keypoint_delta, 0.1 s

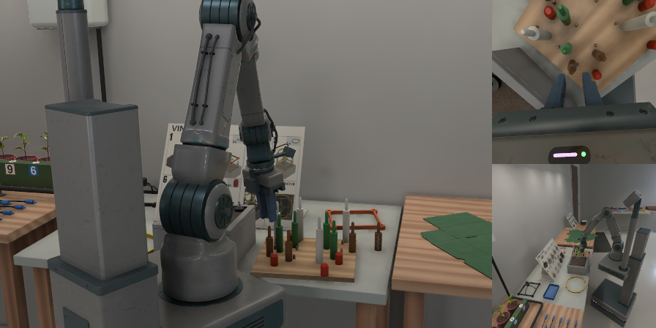R 44 502 1480, 12 99 8, 59 0 -81, 24. Base. Camera 1367, -1 24 97, 100 3 0

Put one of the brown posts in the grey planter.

R495508505501500503501501503 B500500500
